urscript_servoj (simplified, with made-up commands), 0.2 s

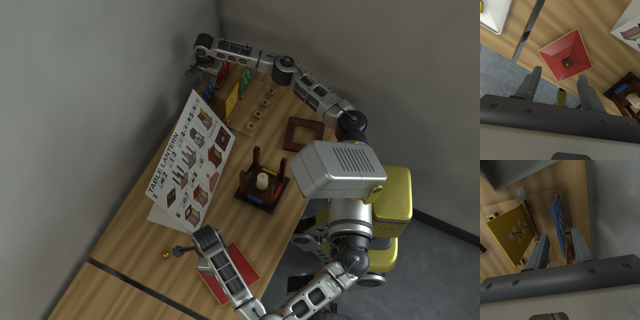R joints 90 46 -82 37 84 -95 -78, 549 -491 156, 0 0 -100, 93 -36 0, 36. L joints 98 47 -81 98 -82 104 -128, 450 220 238, 0 0 -100, 0 -100 0, 60. Torso joints 379. Base. Camera 297 698 1856, 5 -45 -89, -100 -10 -1
right: servoj([1.5671, 0.8116, -1.4326, 0.6517, 1.4628, -1.6533, -1.3673])
right: rq_move(170)
left: servoj([1.7066, 0.8285, -1.4083, 1.7174, -1.4392, 1.8156, -2.2291])
left: rq_move(117)
set_torso([0.379])
set_base([0.000, 0.000, 0.0000])

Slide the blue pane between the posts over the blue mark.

right: servoj([1.5688, 0.8148, -1.4357, 0.6586, 1.4658, -1.6515, -1.3647])
left: servoj([1.7053, 0.8280, -1.4083, 1.7170, -1.4400, 1.8154, -2.2291])
